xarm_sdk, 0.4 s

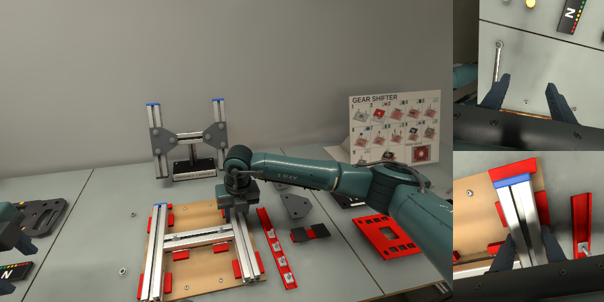R 454 -108 888, 0 0 -100, 0 -100 0, 40. L 348 335 993, 0 0 -100, 100 0 0, 58. Base. Camera 115 -16 1381, 79 -15 -59, -18 -98 0
right.set_servo_cartesian([453.6, -108.3, 888.3, 180.0, 0.0, 0.0])
right.set_gripper_position(308)
left.set_servo_cartesian([348.4, 335.4, 992.7, 179.9, -0.1, 89.9])
left.set_gripper_position(447)
base.move(0.0, 0.0, 0.0)

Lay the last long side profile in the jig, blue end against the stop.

right.set_servo_cartesian([455.0, -108.4, 886.8, 180.0, 0.0, 0.0])
right.set_gripper_position(447)
left.set_servo_cartesian([348.6, 335.5, 992.6, 179.9, -0.1, 89.9])
